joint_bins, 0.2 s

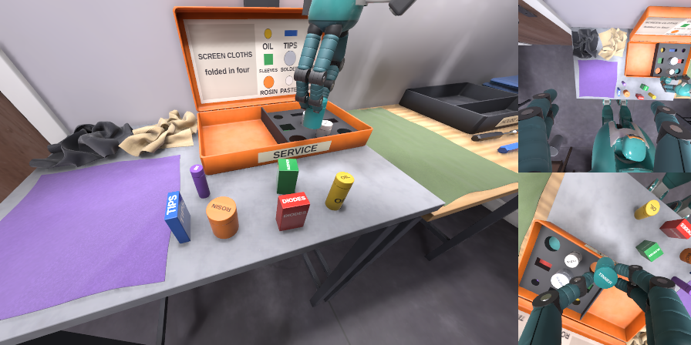R joints 101 63 -96 105 -80 71 113, 452 -194 126, 0 0 -100, -59 80 0, 26, tips 0 -22 146, 12 21 146, -12 21 147. L joints 126 49 -75 61 -66 115 -44, 484 147 469, 0 0 -100, 0 -100 0, 126, tips 0 75 145, 12 -74 147, -12 -74 147. Torso joints 484. Base. Head -15 42. Camera 189 -22 226, 72 -19 -67, -26 -97 0

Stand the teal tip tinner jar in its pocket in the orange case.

123 140 128 120 128 129 115 23 128 128 128 128 128 128 128 128 128 128 128 128 128 128 128 128 255 128 128 128 128 128 128 128 128 128 128 128 128 128 128 128
